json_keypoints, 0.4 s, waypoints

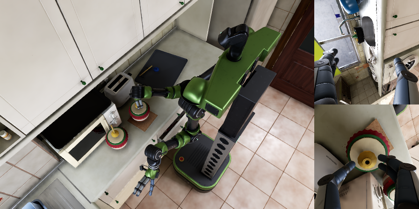R 500 243 1078, 0 0 -100, -88 48 0, 53, tips 0 -35 145, 12 34 146, -12 35 146. L 66 670 1102, -23 91 -33, -24 -39 -89, 126, tips 0 75 145, 12 -74 147, -12 -74 147. Base. Camera -185 769 2382, 37 -39 -84, -77 -63 -5
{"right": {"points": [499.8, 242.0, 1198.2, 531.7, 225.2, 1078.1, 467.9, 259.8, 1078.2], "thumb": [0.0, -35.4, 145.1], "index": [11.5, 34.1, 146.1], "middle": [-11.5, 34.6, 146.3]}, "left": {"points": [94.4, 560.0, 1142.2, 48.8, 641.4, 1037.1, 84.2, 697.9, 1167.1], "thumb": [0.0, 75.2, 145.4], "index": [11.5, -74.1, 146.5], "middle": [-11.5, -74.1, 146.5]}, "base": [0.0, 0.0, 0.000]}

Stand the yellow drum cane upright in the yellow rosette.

{"right": {"points": [535.3, 174.9, 1222.1, 559.6, 161.7, 1101.4, 504.5, 188.5, 1102.9], "thumb": [0.0, -29.4, 144.6], "index": [11.5, 30.3, 146.1], "middle": [-11.5, 30.4, 146.3]}, "left": {"points": [94.4, 560.1, 1142.1, 48.8, 641.4, 1037.0, 84.2, 698.0, 1167.0]}, "base": [-0.2, -0.1, 0.000]}
